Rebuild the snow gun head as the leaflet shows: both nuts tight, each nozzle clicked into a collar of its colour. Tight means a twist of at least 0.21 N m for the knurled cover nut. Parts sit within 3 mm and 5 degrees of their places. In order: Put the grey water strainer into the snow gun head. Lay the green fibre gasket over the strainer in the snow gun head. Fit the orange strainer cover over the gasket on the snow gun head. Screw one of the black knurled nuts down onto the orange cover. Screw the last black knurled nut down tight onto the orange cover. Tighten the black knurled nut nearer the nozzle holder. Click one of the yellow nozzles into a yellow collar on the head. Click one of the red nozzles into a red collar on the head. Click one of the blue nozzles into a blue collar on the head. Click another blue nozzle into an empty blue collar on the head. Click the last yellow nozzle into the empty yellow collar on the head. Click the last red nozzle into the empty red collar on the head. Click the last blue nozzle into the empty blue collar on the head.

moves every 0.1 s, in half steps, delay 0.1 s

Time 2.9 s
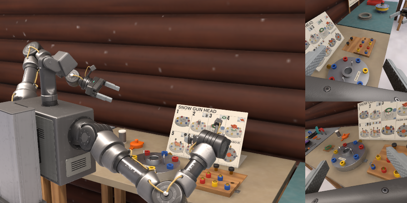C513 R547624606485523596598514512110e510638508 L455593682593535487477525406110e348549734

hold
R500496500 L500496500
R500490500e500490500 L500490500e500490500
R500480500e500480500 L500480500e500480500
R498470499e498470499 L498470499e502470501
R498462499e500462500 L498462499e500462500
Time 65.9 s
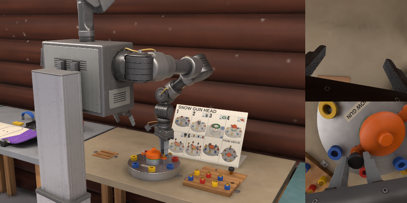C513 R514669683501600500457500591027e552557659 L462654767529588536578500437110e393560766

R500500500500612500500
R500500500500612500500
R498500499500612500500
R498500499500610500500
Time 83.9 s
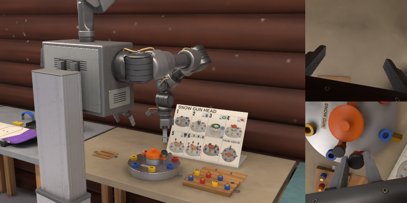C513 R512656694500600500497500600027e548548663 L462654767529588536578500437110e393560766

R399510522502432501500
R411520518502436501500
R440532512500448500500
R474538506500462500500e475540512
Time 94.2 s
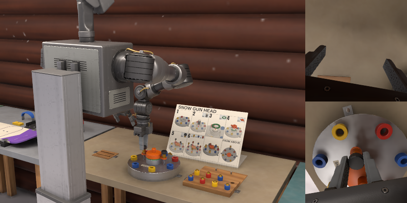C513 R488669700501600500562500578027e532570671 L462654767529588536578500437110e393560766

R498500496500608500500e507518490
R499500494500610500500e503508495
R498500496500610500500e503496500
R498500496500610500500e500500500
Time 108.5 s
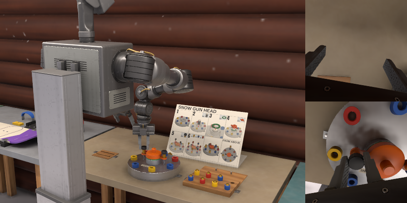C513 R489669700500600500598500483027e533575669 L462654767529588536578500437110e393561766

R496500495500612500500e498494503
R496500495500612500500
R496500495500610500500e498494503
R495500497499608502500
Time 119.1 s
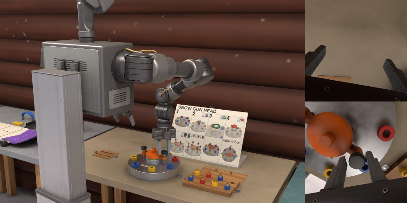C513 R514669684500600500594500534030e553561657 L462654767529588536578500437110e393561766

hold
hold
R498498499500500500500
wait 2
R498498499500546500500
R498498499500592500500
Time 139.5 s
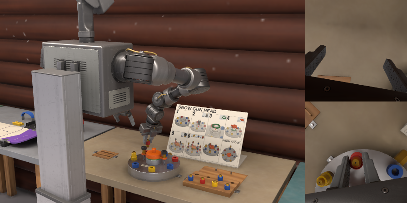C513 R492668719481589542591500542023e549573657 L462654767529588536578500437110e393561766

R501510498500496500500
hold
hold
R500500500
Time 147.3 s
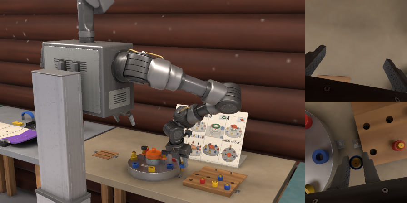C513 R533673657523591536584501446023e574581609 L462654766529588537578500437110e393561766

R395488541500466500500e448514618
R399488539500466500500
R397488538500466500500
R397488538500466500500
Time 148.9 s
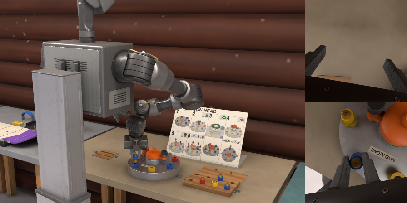C513 R478672678495591542599500510023e543590654 L462654766529588536578500437110e393561766

R502506501
R502510501
R500514500
R498518499501500498500
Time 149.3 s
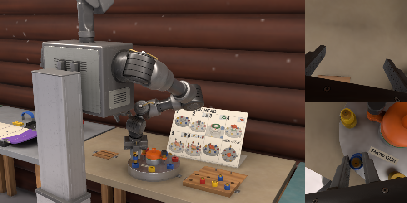C513 R478673679496591542600500510023e543590653 L462654767529588536578500437110e393561766

R498520499
R500522500
R500522503
R500520503
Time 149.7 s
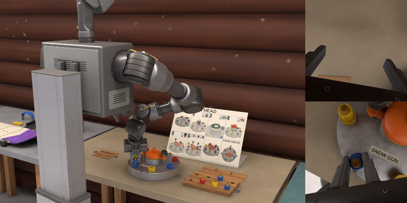C513 R478676678496590542600499510023e544593651 L462654766529588536578500437110e393561766

R500518503
R500516503
R500514503
R499508502
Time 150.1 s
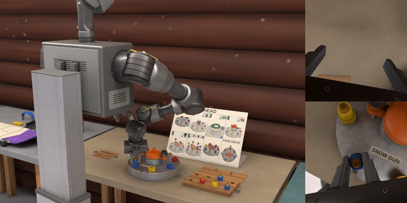C513 R478678678496590543600500510023e544594650 L462654766529588537578500437110e393561766

R502500501
hold
R502498501
hold
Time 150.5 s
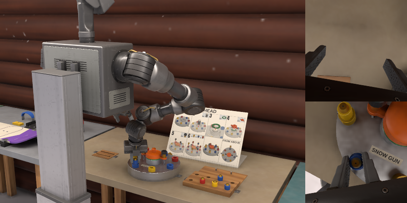C513 R478678678496590542599500510023e544594650 L462654767529588536578500437110e393561766

hold
hold
R500500500
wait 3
R500500500500500500517
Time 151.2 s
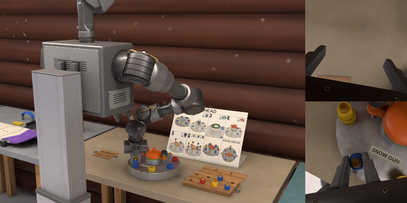C513 R478678678496591542600500510023e544594650 L462654767529588536578500437110e393561766

hold
hold
hold
R500492500
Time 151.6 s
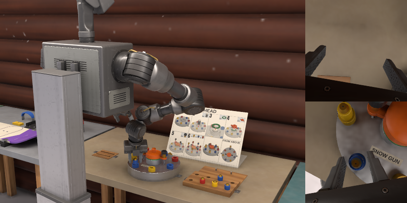C513 R478678679496591542600500510040e544594650 L462654767529588536578500437110e393561766

R500470500
R512450496500506500500
R541440490500518500500
R572448482501528498500
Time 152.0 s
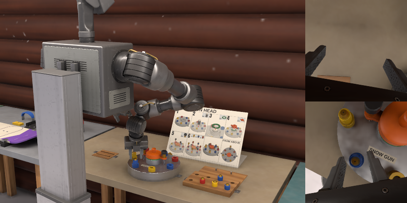C513 R480671678497590542600500507040e544591653 L462654767529588536578500437110e393561766

R598470476501532498500
R613492472501534498500
R620504469501534498500e586486409
R618508468501532498500e584486395
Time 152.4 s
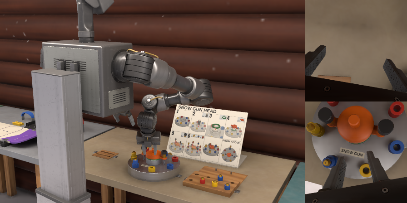C513 R499665673507590543599499485040e553584648 L462654767529588536578500437110e393561766

R616510467501532498500e580488380
R615512469503534500500e568488372
R615512469503534500500e556486373
R614510468503532500500
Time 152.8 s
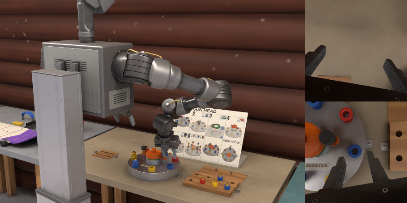C513 R523668667518590541592499462040e569581625 L462654767529588536578500437110e393561766

R615508469501532498500
R612510469501534498500
R615510469503534500500
R611510468503532500500
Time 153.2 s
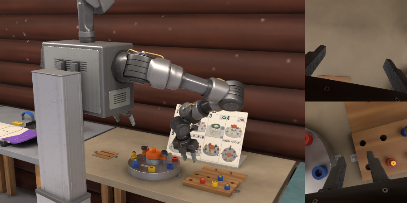C513 R547670660528589536581499441040e576577603 L462654766529588536578500437110e393561766

R614510468503532500500e508478440
R611512468501532498500
R604516471501532498500
R583524476501528498500
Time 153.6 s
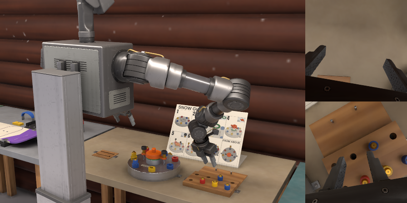C513 R570672654536588530566499424040e578573590 L462654766529588536578500437110e393561766

R553534484501522498500
R523534492501514498500
R504522498
R500506500500502500500
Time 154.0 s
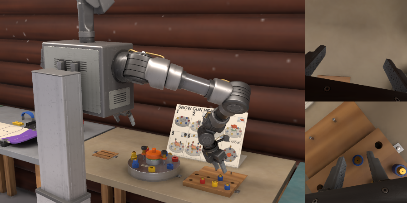C513 R580679651540588526554500416040e577576588 L462654767529588536578500437110e393561766

hold
hold
R500518500
R500536500
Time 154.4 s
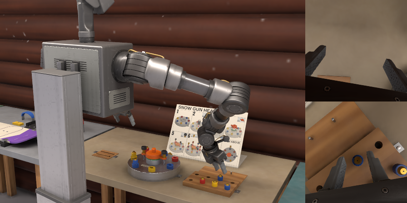C513 R580679651540588525554500416040e577576588 L462654767529588536578500437110e393561766

R499546502
R499540502
R498526499
R501508498
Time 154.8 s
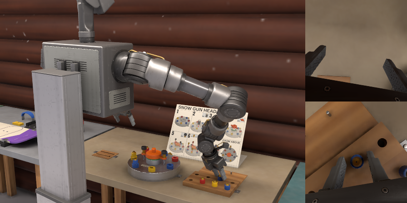C513 R580688651540588525554500416040e576581590 L462654767529588536578500437110e393561766

hold
R500498500502498501472
R500500500
R500502500500500500500
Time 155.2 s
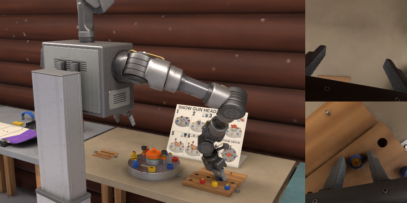C513 R580688651540588526555500416040e575582590 L462654767529588536578500437110e393561766

Re501498508
hold
hold
hold
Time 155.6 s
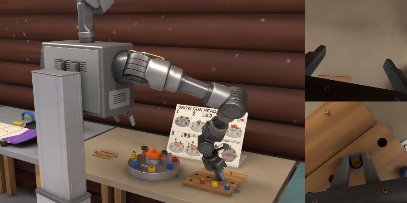C513 R580688651540588526554500416023e576581591 L462654767529588536578500437110e393561766

hold
R500478500
R496454502500498500500
R483434517500492500500
R463430538500484500500
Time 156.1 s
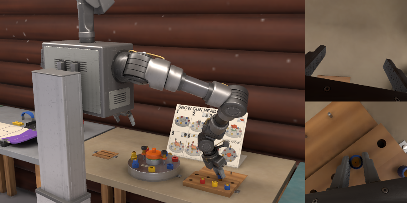C513 R580684651540588526555500416023e576579589 L462654767529588536578500437110e393561766

R444442561500478500500
R429460577500474500500e499492568
R421478584500474500500e493502583
R418486584500474500500e486508588
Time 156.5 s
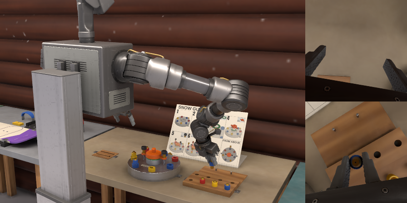C513 R569672662535588532566500425023e578575596 L462654766529588537578500437110e393561766

R417488586500474500500e480512591
R418490584500472500500e475510590
R417490583500474500500
R417490583500474500500
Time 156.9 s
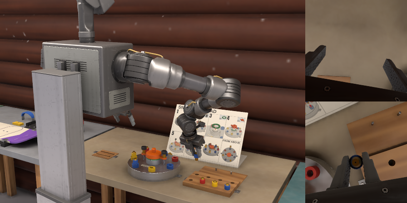C513 R553670680529588538579500439023e574576614 L462654767529588536578500437110e393561766

R417490583500474500500
R417490586500474500500
R416490585500474500500e454500585
R417488583500474500500e452496581
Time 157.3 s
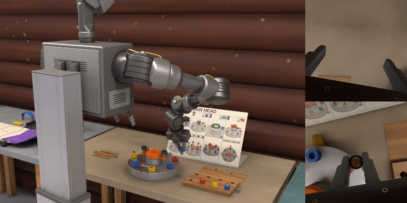C513 R535668697522588542589500454023e567578632 L462654767529588536578500437110e393561766

R423494578500474500500e452498571
R430504568500476500500e454506558
R452520547502482501500e466514535
R475532524502488501500
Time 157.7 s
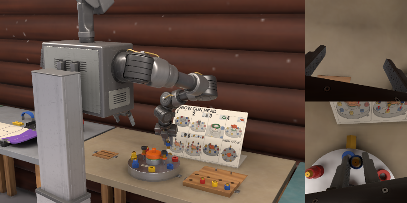C513 R520667713514588545596499471023e556578647 L462654767529588536578500437110e393561766

R493526507502492501500
hold
hold
hold
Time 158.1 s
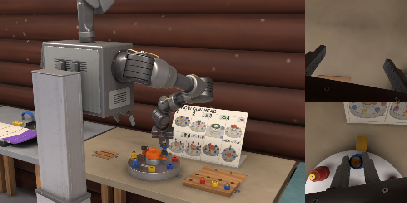C513 R516672716510588546597500477023e554581649 L462654767529588536578500437110e393561766

hold
R500502500498500499500
R501506498
R500510497
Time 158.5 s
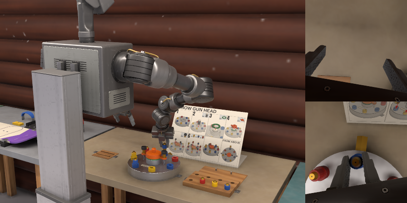C513 R516672716511588546597500477023e554581649 L462654767529588536578500437110e393561766

R500514497
R498518499
R500520500
R500520500
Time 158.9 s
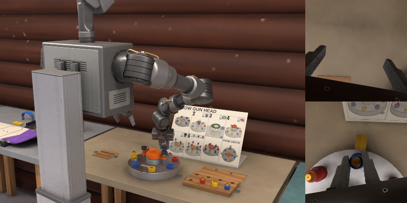C513 R516675716511588546597500477023e553583649 L462654767529588536578500437110e393561766

R500522500
R500522500
R500522500
R500516500
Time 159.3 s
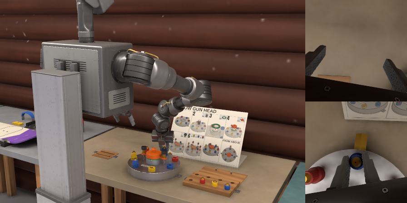C513 R516677716511588546597500477023e552585648 L462654766529588537578500437110e393561766

hold
R500508500
R500500500
hold
hold
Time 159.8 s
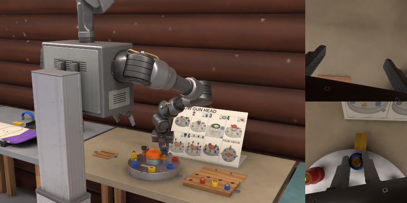C513 R516677716511588546597500477023e552585648 L462654766529588536578500437110e393561766

hold
hold
hold
R500500500500500500517
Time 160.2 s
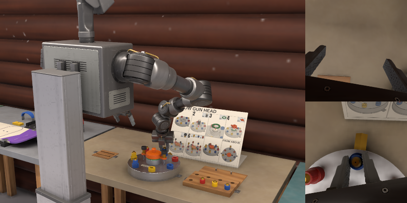C513 R516677716511588546597500477023e552585648 L462654766529588536578500437110e393561766

hold
hold
hold
hold
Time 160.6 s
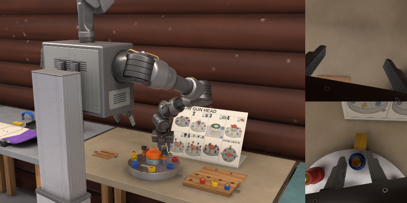C513 R516677716511588546597500477040e552585648 L462654767529588536578500437110e393561766

hold
R500488500
R498468499
R508450489500506500500
R524442466498514499500
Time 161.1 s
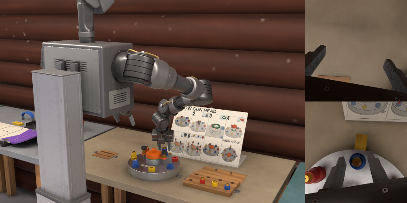C513 R516675716511588546597500477040e553583648 L462654767529588536578500437110e393561766

R540450443497522500500
R554472423499524502500
R562494412499526502500e546490439
R564506406499526502500e542494434
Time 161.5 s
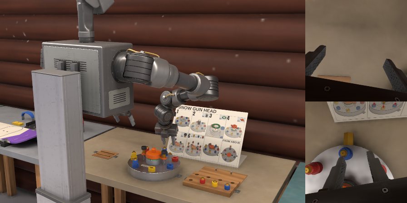C513 R523665706516588544594500465040e560578642 L462654767529588536578500437110e393561766

R562510409497526500500
R562512409497526500500
R562512409499526502500
R563512407499526502500
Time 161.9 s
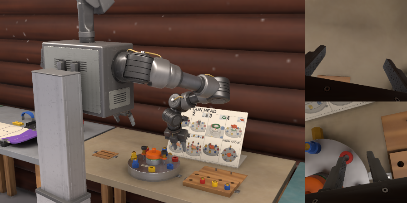C513 R536667687523589539586500448040e569578628 L462654767529588536578500437110e393561766

R561512406497526500500
R562510409497526500500
R562512409499526502500e521488412
R563512407499526502500
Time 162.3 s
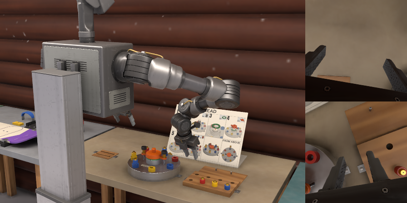C513 R549669668529590533575500433040e575577610 L462654766529588536578500437110e393561766

R562510409499526502500
R560510408497526500500
R557514413497524500500
R553520422499522502500
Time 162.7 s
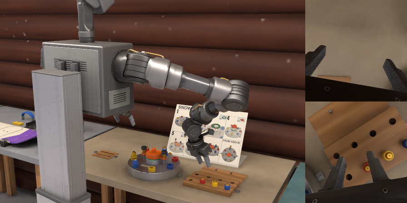C513 R562671649534590526561500420040e578575590 L462654767529588536578500437110e393561766

R541528438500520500500
R524536463500516500500
R509532484500510500500e496512502
R502518497
